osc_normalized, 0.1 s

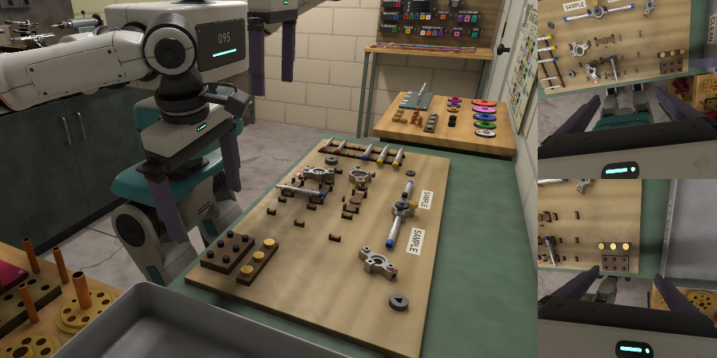R 328 -354 165, -2 19 -98, -14 -97 -19, 128. L 300 -55 302, 0 0 -100, 0 -100 0, 128. Base. Camera 656 -789 483, -40 80 -45, 89 45 0

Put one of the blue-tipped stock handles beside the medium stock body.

[0.021, 0.066, -0.035, -0.017, -0.003, 0.029, -1.00, 0.000, 0.000, 0.000, 0.000, 0.000, 0.000, -1.00, 0.000, 0.000, 0.000]
